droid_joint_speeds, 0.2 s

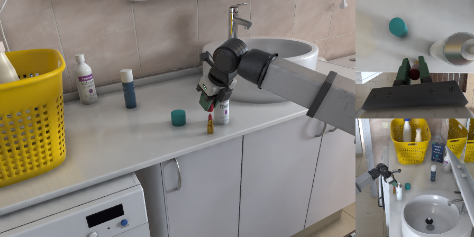R joints -30 107 88 102 -11 -79 22, 635 363 102, 49 7 -87, 14 -99 0, 20. Camera -31 768 441, 82 -37 -45, -44 -90 -6

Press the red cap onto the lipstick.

[-0.01, -0.07, -0.010, -0.010, -0.01, 0.07, 0.02, 0.89]
